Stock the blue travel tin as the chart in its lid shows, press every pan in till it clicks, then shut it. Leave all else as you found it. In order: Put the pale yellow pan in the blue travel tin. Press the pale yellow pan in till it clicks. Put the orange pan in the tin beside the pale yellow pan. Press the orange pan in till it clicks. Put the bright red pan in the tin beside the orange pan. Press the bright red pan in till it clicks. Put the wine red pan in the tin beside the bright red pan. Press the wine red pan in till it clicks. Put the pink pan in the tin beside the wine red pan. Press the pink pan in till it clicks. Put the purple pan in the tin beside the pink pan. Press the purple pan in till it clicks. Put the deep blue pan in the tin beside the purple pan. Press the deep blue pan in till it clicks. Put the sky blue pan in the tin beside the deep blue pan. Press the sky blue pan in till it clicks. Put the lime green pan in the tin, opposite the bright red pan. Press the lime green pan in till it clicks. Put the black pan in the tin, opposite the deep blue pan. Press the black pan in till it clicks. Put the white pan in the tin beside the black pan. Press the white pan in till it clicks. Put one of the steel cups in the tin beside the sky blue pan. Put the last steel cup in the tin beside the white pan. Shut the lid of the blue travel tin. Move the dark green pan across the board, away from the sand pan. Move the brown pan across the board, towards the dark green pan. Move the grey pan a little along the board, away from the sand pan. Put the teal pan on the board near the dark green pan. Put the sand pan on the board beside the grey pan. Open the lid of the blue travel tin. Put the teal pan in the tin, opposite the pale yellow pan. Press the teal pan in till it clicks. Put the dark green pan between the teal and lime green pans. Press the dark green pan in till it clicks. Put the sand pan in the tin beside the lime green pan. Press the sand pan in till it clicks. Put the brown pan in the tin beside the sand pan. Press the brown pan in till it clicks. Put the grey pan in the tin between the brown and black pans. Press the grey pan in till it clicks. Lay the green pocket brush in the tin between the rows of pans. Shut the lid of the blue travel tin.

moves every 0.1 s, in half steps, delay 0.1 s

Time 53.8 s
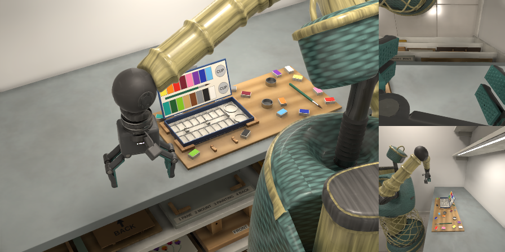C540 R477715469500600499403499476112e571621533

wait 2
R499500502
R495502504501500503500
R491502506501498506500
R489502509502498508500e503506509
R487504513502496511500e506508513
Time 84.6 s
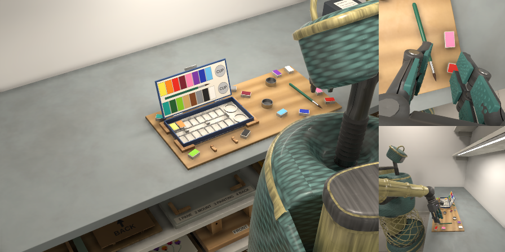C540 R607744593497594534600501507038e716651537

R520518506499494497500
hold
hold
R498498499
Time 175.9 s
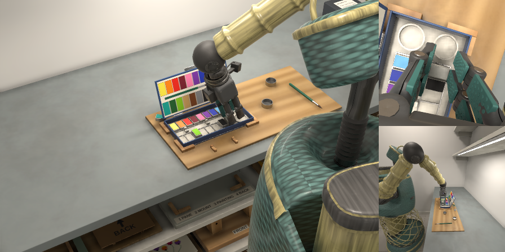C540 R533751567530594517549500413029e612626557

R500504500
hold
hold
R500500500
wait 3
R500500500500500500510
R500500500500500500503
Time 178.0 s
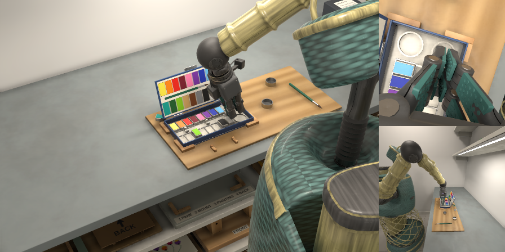C540 R536749569530594517549500413000e615624556

R500512500
R502524501
R502524501
R502524501e495514511
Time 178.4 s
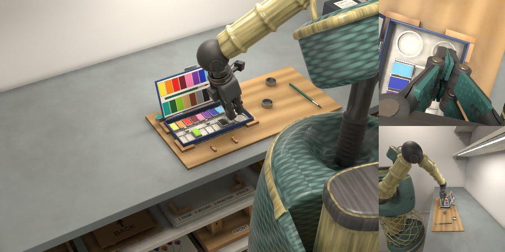C540 R536751569529594517549500413000e615625557

hold
hold
R502508501
R502492501
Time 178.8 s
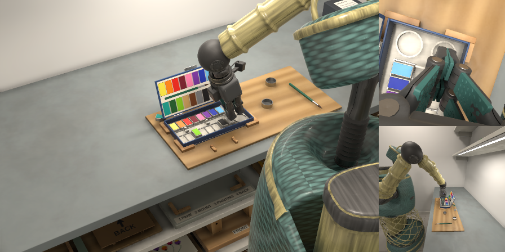C540 R536751569529594517549500413000e616626557

R502474501
R503460502500500500540
R514460519499500502540e539492499
R526468541497500505540
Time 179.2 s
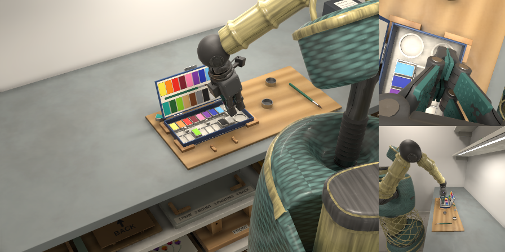C540 R537745569529594517550500413004e620623555

R542480564493500510530
R552488577493500514500
R555496584491500518500e608540528
R555500584490500519500e607550530
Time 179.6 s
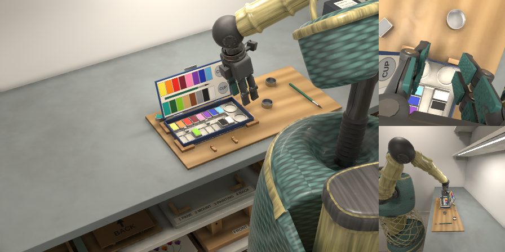C540 R546741584521597512550500413044e640628560

R556502585490500519500e602550524
R556502582491500518500e592550517
R552506580492500516500e580552517
R549514575493500514500e564550516
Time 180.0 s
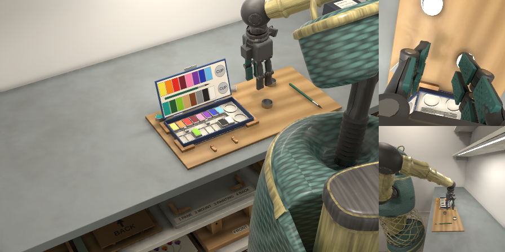C540 R558742602507600504550500413044e660640565

R536524555493500510500e543540514
R521530533497500505500e523530513
R509520515
hold
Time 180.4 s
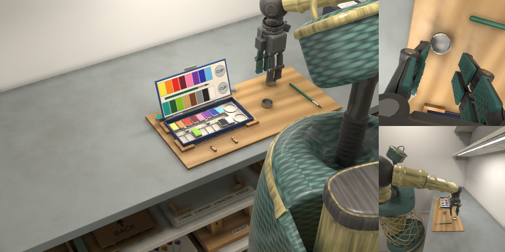C540 R565747613500600499549499413044e667647567

hold
hold
R502508489500500500472
R507516483
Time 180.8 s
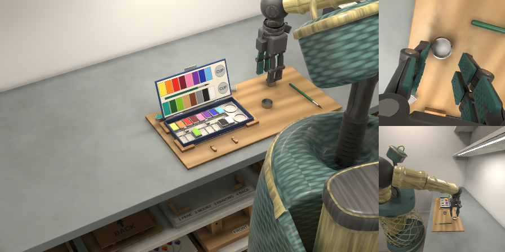C540 R565747613500600500549500413044e667646567

R505520489
R502522497
R498520499
R498516499
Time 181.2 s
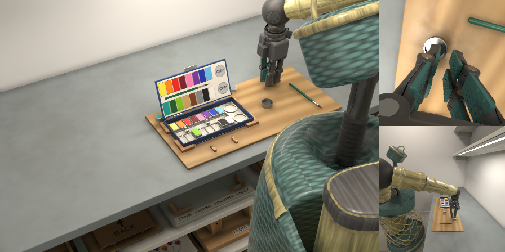C540 R566752611500600500549500413016e667647568

R500510500
R500506500
R500502500
R500500500500500500484
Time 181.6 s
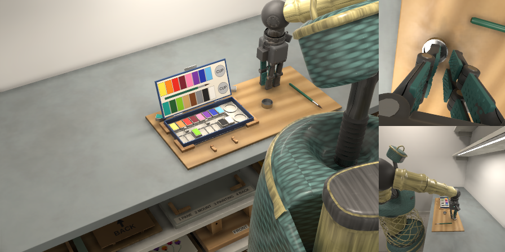C540 R566754611500600500549500413016e666648568

hold
hold
hold
hold
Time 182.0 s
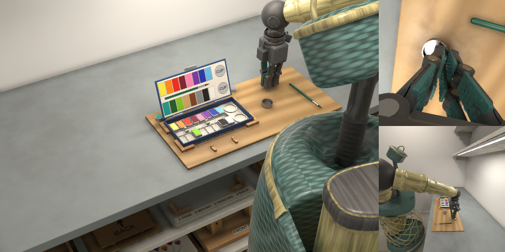C540 R566754611500600500549500413004e667648568

hold
R498494499
R499484497
R499472497e510494492
R498462499e508492491
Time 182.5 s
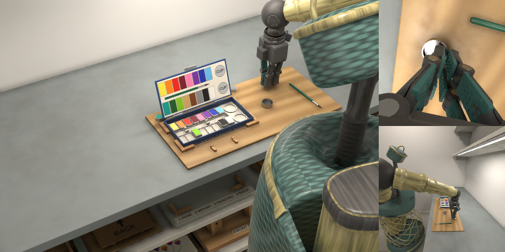C540 R566751611500600500549500413004e667647567

R489460491e499484490
R477460477e489478491
R459468461e476476493
R444480446e462476496
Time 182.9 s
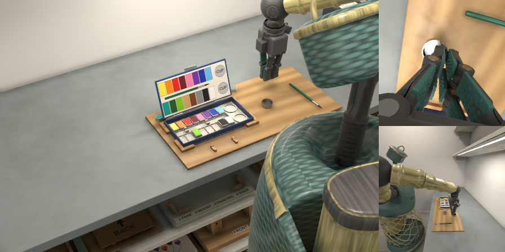C540 R563743608500600500549500413004e665643565

R434492437e451476499
R429496434e445478500
R428498431e442480500
R430502432e442482500
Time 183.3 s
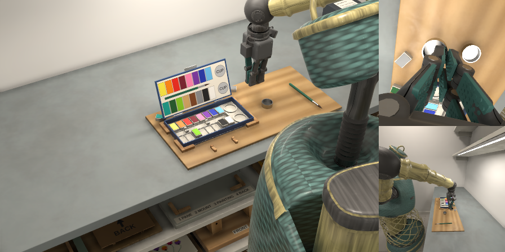C540 R548742594501600500549500413004e653638565

R433508434e440484501
R438514442e441488502
R455520459e456498505
R474526473
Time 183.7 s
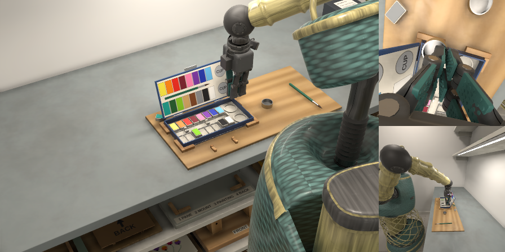C540 R535744581501600500549500413004e640635565

R489518488
hold
R498500499
hold
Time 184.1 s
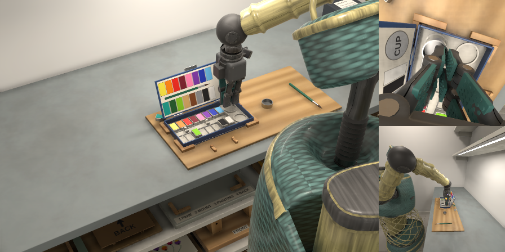C540 R532747578500600500549500413004e638636566

hold
hold
R500510500
R500520500
R500524500
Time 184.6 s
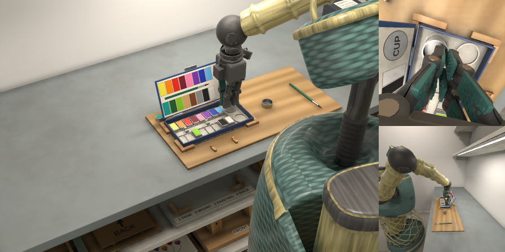C540 R532749578500600500549499413004e638636566

R500518500
R499514497
R498510499
R500506500
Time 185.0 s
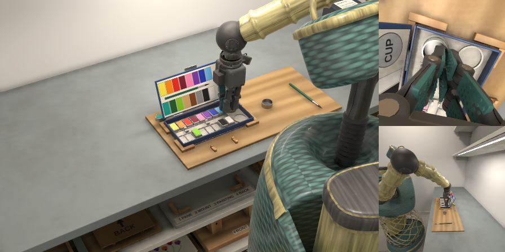C540 R532753578500600500550500413004e636637567

R500504500
hold
hold
R500500500500500500500
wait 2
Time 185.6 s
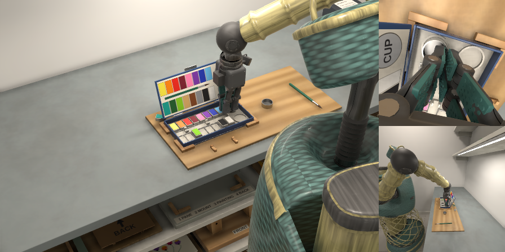C540 R532753578500600500549500413004e637637567

hold
R500500500500500500510
R500500500500500500507
hold
hold
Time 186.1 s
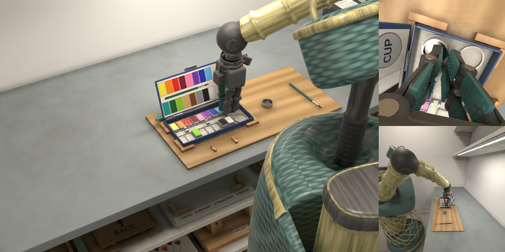C540 R532752578500600500549500413013e637637567

hold
hold
R500496500
R500490500
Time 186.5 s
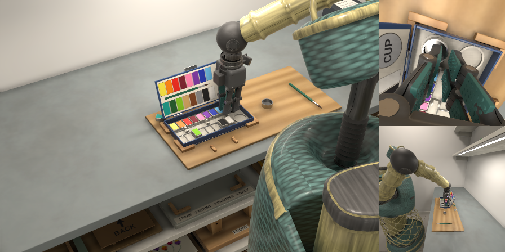C540 R532752578500600500549500413013e637637567

R500474500
R502460501
R516458505
R536464512e544492488
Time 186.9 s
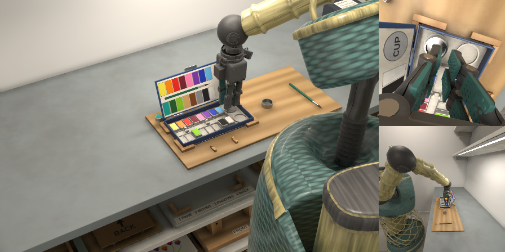C540 R534745579500600500549500413013e640634565

R561476521e564500490
R578486527500500500531e579506490
R586500530e580510491
R581512527e572514493
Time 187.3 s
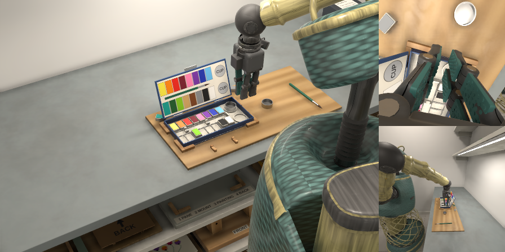C540 R549742584499600500549500413031e656635562

R556524520e546516499
R534530510e521516504
R514520504
hold
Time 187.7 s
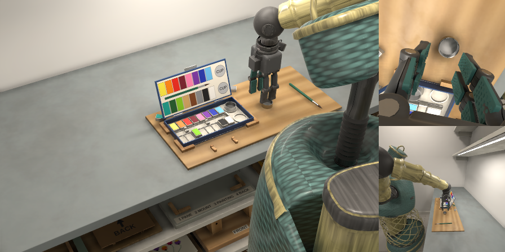C540 R558747587499600500550500413044e663638563

R500500500
hold
hold
hold
R494508506500500500472
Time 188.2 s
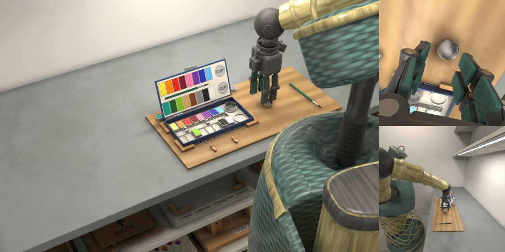C540 R558747587500600500549500413044e663638563

R492518512
R493522510
R498522503
R500518500
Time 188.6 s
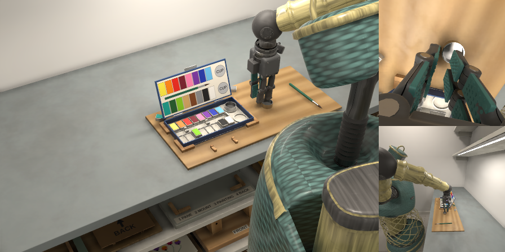C540 R557752589500600500549500413016e661640565

R500514500
R498510499
R499506497
hold
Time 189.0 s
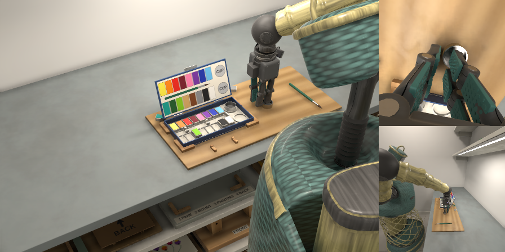C540 R557754589500600500549500413016e660641565

R500500500
R500500500500500500484
hold
hold
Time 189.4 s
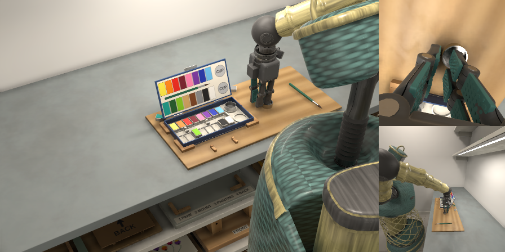C540 R557754589500600500549500413008e660641565

hold
hold
hold
R500492500
R500484500e505498496
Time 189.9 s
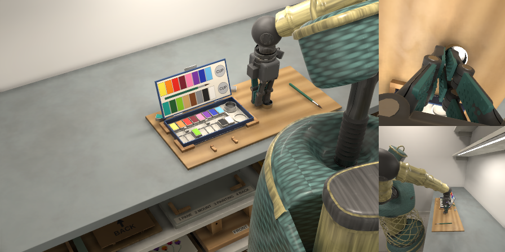C540 R557754589500600500549500413004e660640565

R498474499e507494493
R498466499e507490490
R493460496e502486489
R486462488e494484491
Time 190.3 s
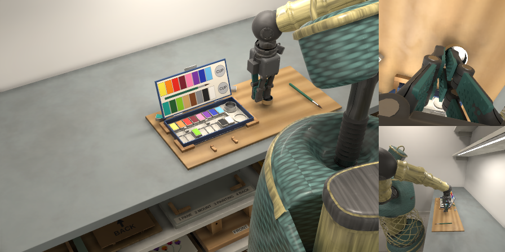C540 R557748589499600500549500413004e662638563

R471470478e478482493
R458478470e464482496
R444488458e450482500
R435496450e438484502
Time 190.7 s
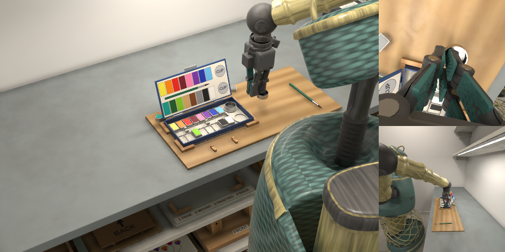C540 R550742583500600500549500413004e655634562

R438506452e438488502
R450514460e447494504
R464522471e458502508
R478526483e473506508
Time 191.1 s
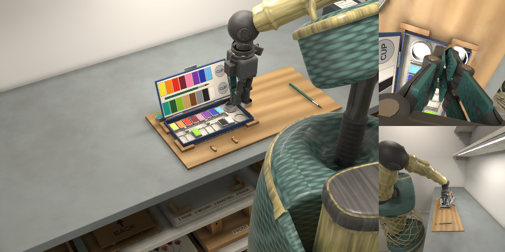C540 R537744574500600500550500413004e643632563

R491518492e487506506
Re496504502
R500500500
hold
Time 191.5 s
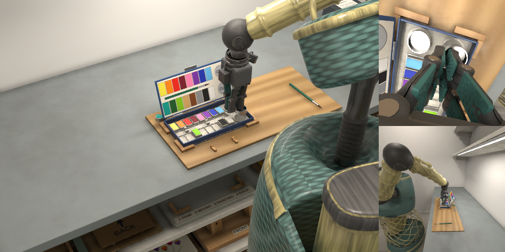C540 R536747572500600500549500413004e641633564

hold
hold
R500510500
R500520500
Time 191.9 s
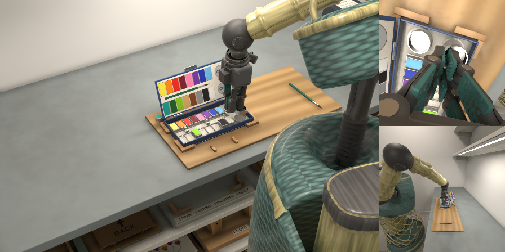C540 R536748572500600500549500413004e641633564

R498522499
R500518500
R500514500
R500510500
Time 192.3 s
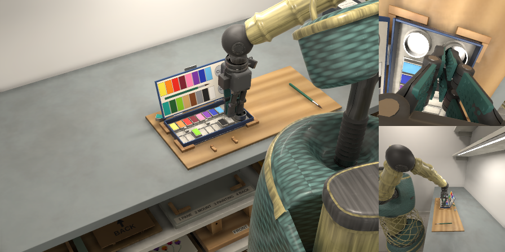C540 R535752572500600500549500413004e639635565

R500508500
R500506500
hold
hold
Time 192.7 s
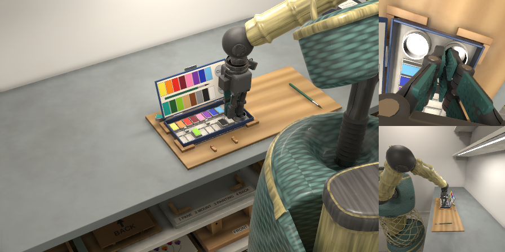C540 R535753572499600499549500413004e639635565

R500500500500500500500
hold
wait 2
R500500500500500500510
R500500500500500500507
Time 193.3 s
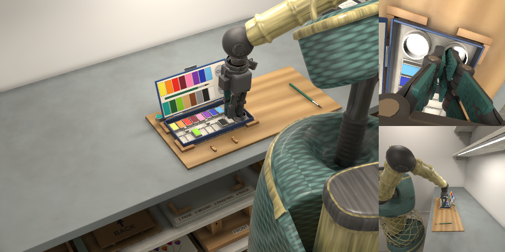C540 R535752573499600499549500413014e639635565

hold
hold
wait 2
R498498499501500498500
R498490499
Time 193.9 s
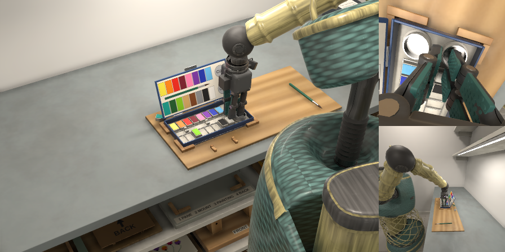C540 R536752573499600499549500413013e639635565

R498474499
R500458500500504500500
R500446500500516500500
R500440500500528500500e510470473
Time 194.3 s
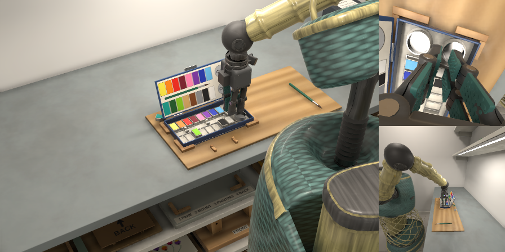C540 R535746572500600500547500412013e641630562

R498442499500534500500e509468472
R501448498500536500535e504468472
R500454500500536500500e503468471
R497456501500536500500e498470470
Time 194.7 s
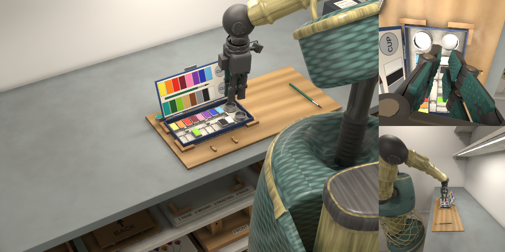C540 R536734572500600500523500403029e642623555

R497458501500536500500e495472471
R496460502500534500500e494472472
R493464503500534500500e490474475
R491466503500532500500e487476477
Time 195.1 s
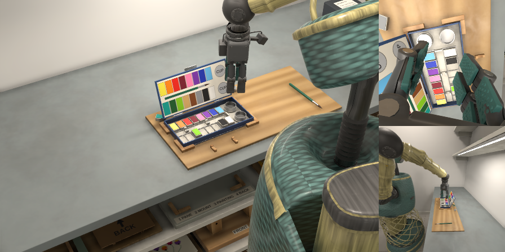C540 R535724573500600500493500400048e641617549

R488470504500530500500e485478478
R487472506500530500500e482482481
R484476506500528500500e478484483
R480480508500526500500e477486485
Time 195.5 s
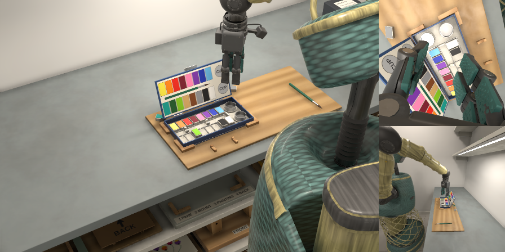C540 R532718574500600500473500404048e638613545

R477484509500528500500e473488487
R476486511500528500500
R473488511500528500500
R469490511500530500500
